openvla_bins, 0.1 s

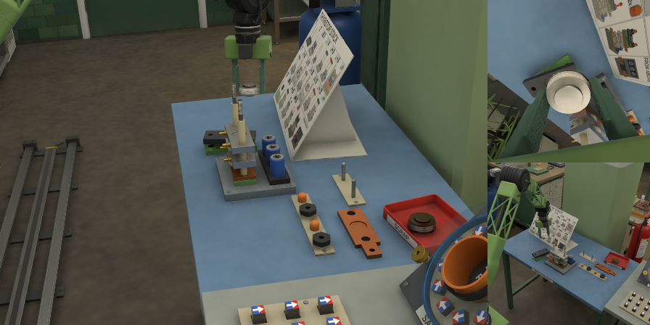R 15 -181 1745, 3 94 34, 98 4 -20, 55. Base. Camera 793, -5 -89 -46

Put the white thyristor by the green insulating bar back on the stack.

126 121 111 131 133 130 111 128 128 128
